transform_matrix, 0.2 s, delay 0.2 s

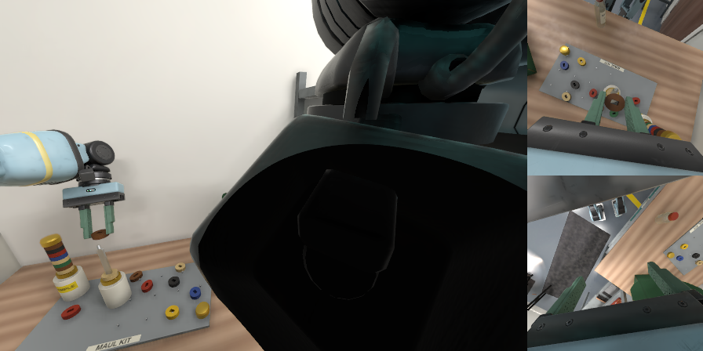R 299 13 373, 0 0 -100, 0 100 0, 110. L 397 570 228, -35 -36 -86, -71 71 -1, 33. Base. Camera 197 34 522, 88 34 -34, 36 -93 0
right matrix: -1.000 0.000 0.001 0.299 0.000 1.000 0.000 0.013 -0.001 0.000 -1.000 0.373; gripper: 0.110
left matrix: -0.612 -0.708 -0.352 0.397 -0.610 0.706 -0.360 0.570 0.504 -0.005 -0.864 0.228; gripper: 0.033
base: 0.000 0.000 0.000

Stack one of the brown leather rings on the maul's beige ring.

left matrix: -0.591 -0.732 -0.339 0.399 -0.630 0.681 -0.372 0.575 0.504 -0.006 -0.864 0.226; gripper: 0.022
